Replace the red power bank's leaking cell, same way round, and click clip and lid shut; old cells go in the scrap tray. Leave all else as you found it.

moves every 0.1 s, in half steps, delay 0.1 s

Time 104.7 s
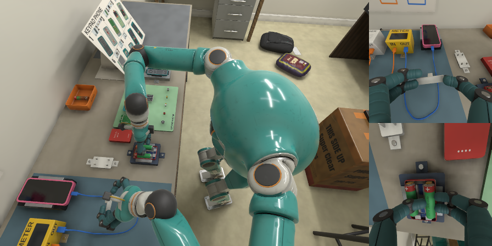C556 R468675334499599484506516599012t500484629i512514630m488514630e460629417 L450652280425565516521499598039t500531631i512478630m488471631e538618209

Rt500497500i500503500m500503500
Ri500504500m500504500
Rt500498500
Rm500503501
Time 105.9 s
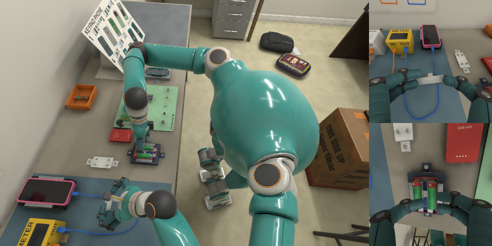C556 R468667334495598481497519598027t500477630i512521630m488521631e460624418 L450652280425565516521499598039t500531631i512478630m488471631e538618209

R486476526492472518500t500477515i500525515m500525515
R480482537490472519500t500474512i500524510m500524510
R474488546489472517500t500479506i500518503m500518503
R473490548492470518500i500512501e534490581 L504502511499500496500
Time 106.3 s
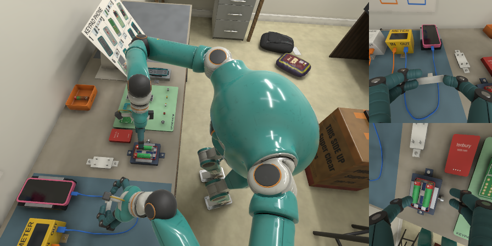C556 R464662340487595472474524594086t500448645i512551646m488551646e464622431 L450652280425565516521499598039t500531631i512478630m488471631e538618209

R473492548492470518500t500494500m500506500 L513506529496500489500
R471492549490470519500 L521508552494502479500
R469492550490472519500 L526510571492502473500
R466494547490472519500 L531514584491502469500
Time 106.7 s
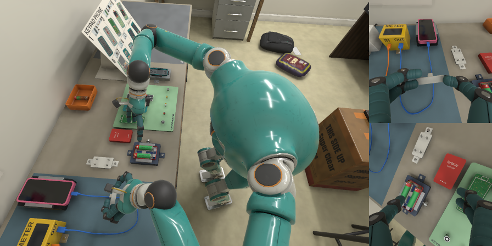C556 R458660351482591462450525583103t500439645i512560647m488559647e474620449 L454654288433573515522500598039t500531631i512478630m488471631e525620214

R467496538491470516500 L535516587489502466500e397498572
R469498526492470518500 L535514589491502463500e401492584
R474500516490470519500 L536514591491502463500e409494589
R481502507490470519500 L533514588490502467500e422492593
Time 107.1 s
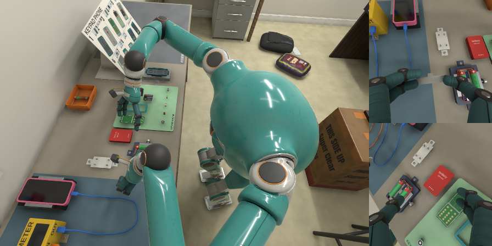C556 R451659358480585451430523568104t500439645i512560647m488560647e482619459 L461657307454588510524501597039t500531631i512478630m488471631e503620232

R486504503490472519500 L529512579491502471500
R487502500490472519500 L527512567492502473500
R489504500490472519500 L523510556494502477500
R489504498490470519500 L517508545496502482500
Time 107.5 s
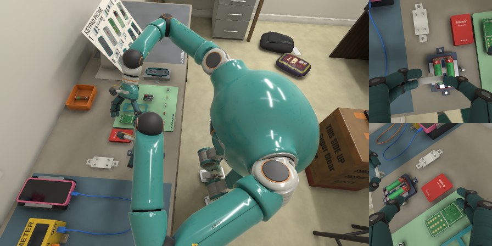C556 R448659358481578440414517548104t500439645i512560647m488560647e487620463 L468660324475597504525503597039t500531631i512478630m488471631e492619249

R488504496492470518500 L512506532498502488500
R485504495492470518500 L508504521499502492500
R485504493490472519500
R485506493490472519500 L501500502
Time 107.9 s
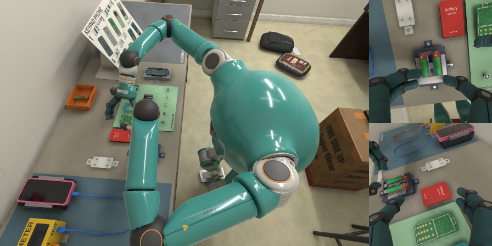C556 R445660357486571431404507527104t500439645i512560647m488560647e488623463 L471662330483599503527502596039t500531631i512478630m488471631e489619255

R485506493491472516500
R485504493493474515500
R487504494492478514500
R492504495493484511500
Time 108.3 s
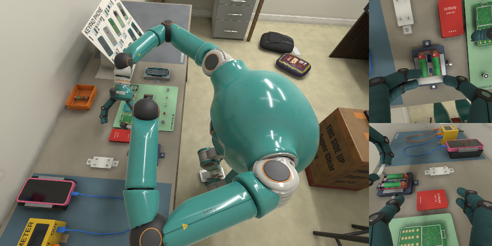C556 R442661355493564424400496507104t500439645i512560647m488560647e486629462 L471662330483599503527502596039t500531631i512478630m488471631e489619255

R493504498496488508500 L501500502
R495502498498492505500
R497502499499496503500
hold
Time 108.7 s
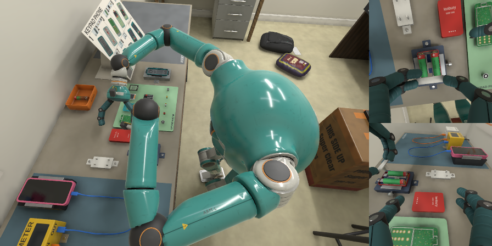C556 R440662354496561421400491499104t500439645i512560647m488560647e486632461 L471662330483599503527502596039t500531631i512478630m488471631e489619255

hold
hold
L494508500500498494500
L487516500498498490500
L483520500497498486500
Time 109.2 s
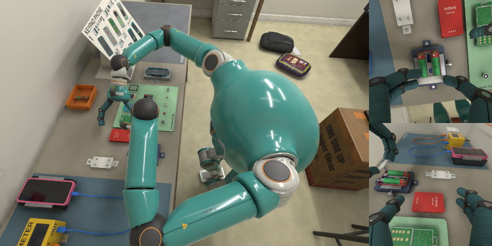C556 R441662354496562421400491498104t500439645i512560647m488560647e486632461 L470663330486599502526501597039t500531631i512478630m488471631e489620256

L481520501499498485500
L484516502500500487500
L488514502498500490500
L494516500
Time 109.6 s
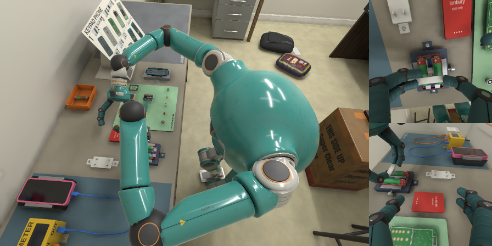C556 R441662354496562421400491498104t500439645i512560647m488560647e486632461 L467667330496600501526500597039t500531631i512478630m488471631e488622258

L498520501
L500516500
L500512500
L500510500
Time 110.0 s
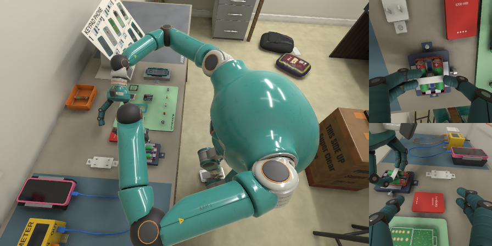C556 R441662354496562421400491498104t500439645i512560647m488560647e486632461 L466670330497600501526500597039t500531631i512478630m488471631e488624258

L500508500
L499508498
R500500500 L499514498
L499520498
